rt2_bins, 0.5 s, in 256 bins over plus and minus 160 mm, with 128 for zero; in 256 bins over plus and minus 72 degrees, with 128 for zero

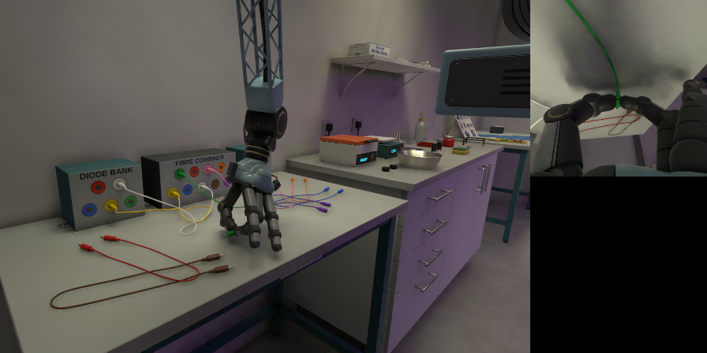R 562 219 28, -3 42 -91, -98 14 10, 4, tips 0 -16 158, 30 111 168, 0 12 160, -30 107 170. Camera 68 702 330, 62 -74 -24, -76 -65 2

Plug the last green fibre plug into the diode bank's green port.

0 179 156 145 132 154 81 255 128 130 126 128 128 128 128 125 125 128 121 131
